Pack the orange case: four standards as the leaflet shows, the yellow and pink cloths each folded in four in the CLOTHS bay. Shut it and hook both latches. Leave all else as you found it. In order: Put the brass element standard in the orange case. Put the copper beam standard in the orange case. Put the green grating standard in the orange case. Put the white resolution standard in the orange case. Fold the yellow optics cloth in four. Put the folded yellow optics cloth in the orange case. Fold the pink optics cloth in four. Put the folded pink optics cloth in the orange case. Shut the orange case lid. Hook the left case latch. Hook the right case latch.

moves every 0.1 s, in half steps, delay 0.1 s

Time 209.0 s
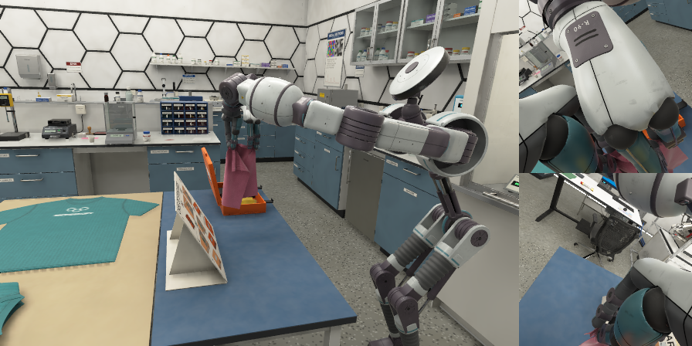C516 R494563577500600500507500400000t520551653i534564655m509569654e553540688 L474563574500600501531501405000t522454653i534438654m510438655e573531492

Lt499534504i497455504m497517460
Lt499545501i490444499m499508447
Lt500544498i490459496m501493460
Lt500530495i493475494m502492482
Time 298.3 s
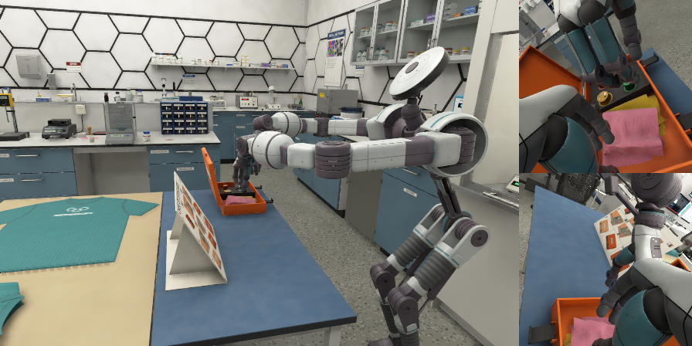C516 R498610657499600499460499408030t521532653i534583655m509584654e596568748 L482625625498600494544495410030t522468653i533417655m509417655e561561518

R475438522503538495500e496470501 L543484433504486497500e528484413
R460436520505540495500 L541482432504488497500e531484417
R450436521505540495500 L541486432504488497500
R444434520503538495500 L541484432504486497500
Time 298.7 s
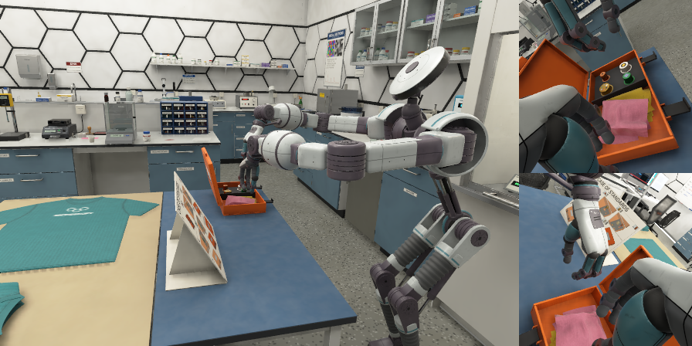C516 R492597662503600502436503423030t521532653i534583655m509584654e596561748 L491621611499600497552498415030t522468653i533417655m509417655e567557500

R444436520503538495500 L541484434502486498500
R446438520506536497500 L538482438502488500500e537484432
R452446517506532497500 L535484447502490500500e534484441
R462456514504526499500 L528488456502490498500e529490451
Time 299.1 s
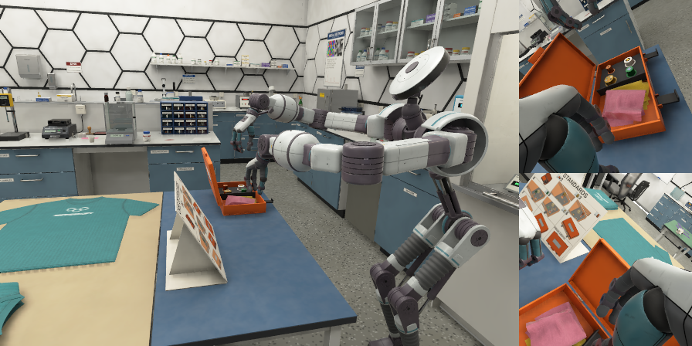C516 R480583666507600504417508445030t521532653i534583655m509584654e587554742 L500617597499600499561500420030t522468653i533417655m509417655e577554481

R473472508502518500500 L520494469e520496469
R486484504 Le508496489
L502500498500500500500
hold
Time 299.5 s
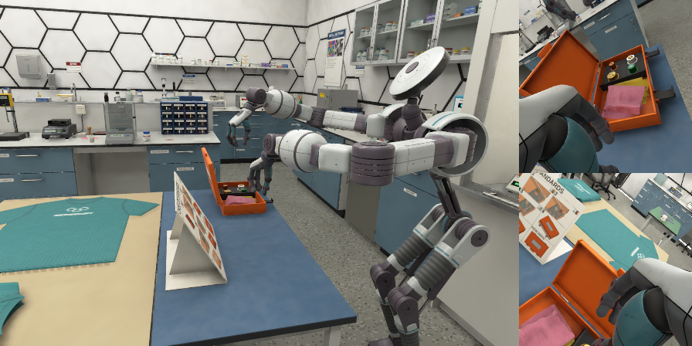C516 R477579667508600504413508452030t521532653i534583655m509584654e585552740 L503616593500600500563500422030t522468653i533417655m509417655e580553477

hold
R500500500
hold
R500500498 L498498498
hold
